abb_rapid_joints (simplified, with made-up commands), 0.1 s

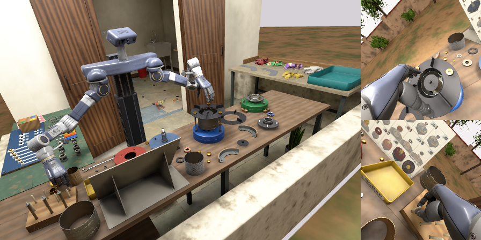R joints 73 61 -54 56 73 -73 -48, 508 -553 90, 0 0 -100, 96 27 0, 0, tips 15 39 124, 16 56 126, 7 44 69, -10 40 61, -21 40 55. L joints 68 69 -50 107 61 -98 19, 471 343 270, 0 0 -100, -100 0 0, 96, tips 15 12 123, 21 -106 124, 4 -106 125, -13 -107 122, -28 -104 102. Torso joints 570. Base. Camera 1466 -424 782, -77 44 -47, 54 84 -9
T_ROB_R: MoveAbsJ [73.1,61.4,-54.1,55.9,73.1,-73.1,-48.0], v10, fine, tool0;
T_ROB_R: g_MoveTo 0.0;
T_ROB_R: Set_thumb [15.0,38.6,124.5];
T_ROB_R: Set_index [16.0,56.2,125.7];
T_ROB_R: Set_middle [6.6,43.7,69.5];
T_ROB_R: Set_ring [-9.9,40.0,61.1];
T_ROB_R: Set_little [-21.1,40.1,55.2];
T_ROB_L: MoveAbsJ [68.2,69.0,-50.2,107.0,61.4,-98.1,19.0], v10, fine, tool0;
T_ROB_L: g_MoveTo 96.0;
T_ROB_L: Set_thumb [15.1,12.0,123.1];
T_ROB_L: Set_index [21.1,-105.7,124.2];
T_ROB_L: Set_middle [4.0,-106.2,125.3];
T_ROB_L: Set_ring [-12.5,-106.9,121.5];
T_ROB_L: Set_little [-28.1,-104.4,102.2];
Set_torso [570.4];
Set_base [0.0,0.0,0.0];

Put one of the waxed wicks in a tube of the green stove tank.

T_ROB_R: MoveAbsJ [73.7,62.6,-55.4,56.3,74.5,-73.1,-47.2], v60, fine, tool0;
T_ROB_R: Set_thumb [15.2,44.9,122.7];
T_ROB_R: Set_index [16.9,49.8,123.8];
T_ROB_R: Set_middle [6.6,43.6,67.5];
T_ROB_R: Set_ring [-9.9,40.9,59.9];
T_ROB_R: Set_little [-21.4,40.6,54.1];
T_ROB_L: MoveAbsJ [68.2,69.1,-50.1,107.0,61.5,-98.2,19.1], v10, fine, tool0;
Set_base [-0.1,0.0,0.0];
